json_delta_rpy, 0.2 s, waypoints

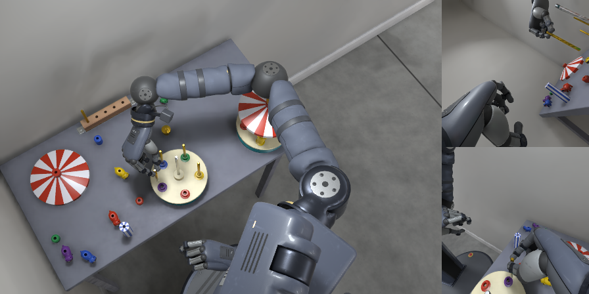R 450 -65 995, -54 4 -84, 7 100 0, 0, tips 15 36 124, 16 54 125, 6 45 62, -10 43 55, -22 42 51. L 240 44 930, 51 61 -60, -63 -21 -75, 25, tips 16 -19 107, 17 -75 107, 6 -43 74, -10 -40 66, -21 -39 59. Base. Camera 104 154 2216, 19 -30 -94, -77 -63 4

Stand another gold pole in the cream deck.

{"right": {"position": {"x": -22.1, "y": -6.6, "z": -4.1}, "rotation": {"roll": -0.5, "pitch": 0.2, "yaw": 9.5}, "grip": 0.01, "thumb": {"thumb_x": 1.1, "thumb_y": 11.9, "thumb_z": -4.0}, "index": {"index_x": 1.9, "index_y": -12.4, "index_z": -5.0}, "middle": {"middle_x": 0.0, "middle_y": -0.1, "middle_z": -0.2}, "ring": {"ring_x": -0.1, "ring_y": 0.3, "ring_z": -0.3}, "little": {"little_x": 0.4, "little_y": 0.0, "little_z": 0.0}}, "left": {"position": {"x": -0.1, "y": -0.1, "z": 0.0}, "thumb": {"thumb_x": 0.0, "thumb_y": -0.7, "thumb_z": 0.0}, "index": {"index_x": 0.0, "index_y": 0.1, "index_z": -0.1}, "middle": {"middle_x": 0.0, "middle_y": -0.1, "middle_z": -0.5}, "ring": {"ring_x": 0.0, "ring_y": -0.1, "ring_z": 0.0}, "little": {"little_x": 0.2, "little_y": 0.0, "little_z": 0.0}}, "base": {"forward": 0.1, "left": 0.0, "turn_left": 0.0}}
